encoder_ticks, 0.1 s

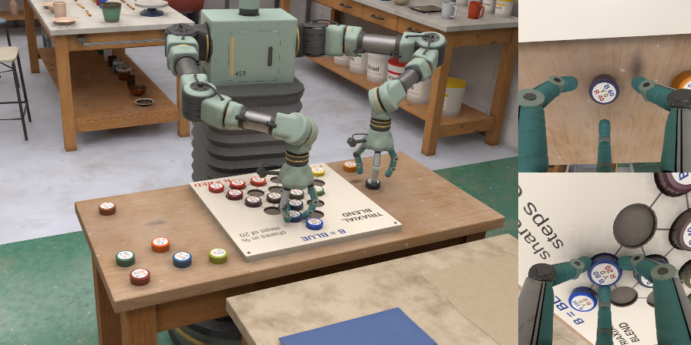R joints 80 7 -90 65 -131 102 77, 575 -9 32, 0 0 -100, -64 77 0, 40, tips 0 -27 146, 24 14 146, -25 14 146. L joints 96 59 -116 120 -122 83 -107, 406 303 41, 0 0 -100, -81 -58 0, 78, tips 0 47 147, 41 -23 146, -41 -24 147. Torso joints 384. Base. Camera 2012 -537 853, -87 26 -42, 27 96 4
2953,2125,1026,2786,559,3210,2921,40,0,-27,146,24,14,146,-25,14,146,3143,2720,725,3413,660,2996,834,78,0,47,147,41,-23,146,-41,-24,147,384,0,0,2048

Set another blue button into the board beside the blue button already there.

2954,2126,1026,2788,559,3210,2921,26,0,-26,146,23,14,146,-24,14,146,3142,2720,725,3413,660,2996,834,78,0,47,147,41,-23,147,-41,-24,147,384,0,0,2048
